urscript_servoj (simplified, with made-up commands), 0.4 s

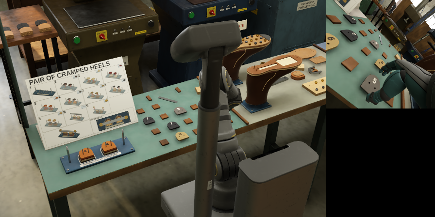R joints 4 31 -36 114 86 34 -102, 464 -211 39, 0 0 -100, 100 -5 0, 61, tips 13 3 105, 18 76 106, 3 77 105. Torso joints 523. Base. Camera -726 586 1133, 74 -34 -59, -43 -90 -2
servoj([0.0782, 0.5383, -0.6242, 1.9947, 1.4944, 0.5862, -1.7716])
rq_move(62)
set_thumb([0.013, 0.003, 0.105])
set_index([0.018, 0.076, 0.106])
set_middle([0.003, 0.077, 0.105])
set_torso([0.523])
set_base([0.000, 0.000, 0.0000])

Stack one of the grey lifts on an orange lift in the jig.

servoj([0.1240, 0.5965, -0.5793, 1.9920, 1.6091, 0.5965, -1.8899])
rq_move(77)
set_thumb([0.013, 0.004, 0.105])
set_index([0.018, 0.074, 0.106])
set_middle([0.003, 0.075, 0.106])
set_base([0.000, 0.000, 0.0001])
